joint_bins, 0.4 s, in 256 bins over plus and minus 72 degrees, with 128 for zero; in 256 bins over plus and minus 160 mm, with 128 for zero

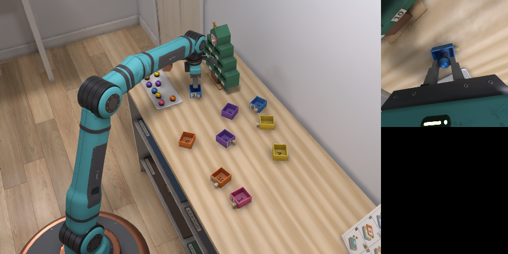R joints -13 19 85 0 75 -129, 829 171 68, 1 0 -100, -62 -79 -1, 29. Base. Camera -168 -968 1322, 45 54 -71, 75 -67 -3

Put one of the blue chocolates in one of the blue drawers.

128 129 130 128 125 128 61 128 128 128
